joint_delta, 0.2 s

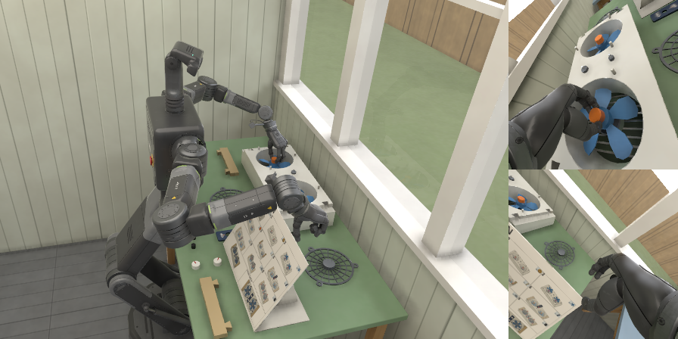R joints 88 111 -68 104 109 -74 -21, 291 -549 1148, 0 0 -100, 97 25 0, 47, tips 15 16 124, 24 77 126, 6 77 125, -10 40 66, -22 39 59. L joints 74 56 -92 85 110 -46 -49, 495 258 897, 0 1 -100, -43 90 1, 22, tips 15 -29 124, 24 -67 125, 6 -65 124, -10 -43 56, -22 -42 51. Torso joints 352. Base. Camera -201 -1441 2006, 28 79 -54, 95 -29 6

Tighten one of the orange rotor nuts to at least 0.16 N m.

R500500500500500500500501t500500500r500500500l500500499 L482428553365588305198485t500484496i498512497m500507498r500499500l501501500 B500500500
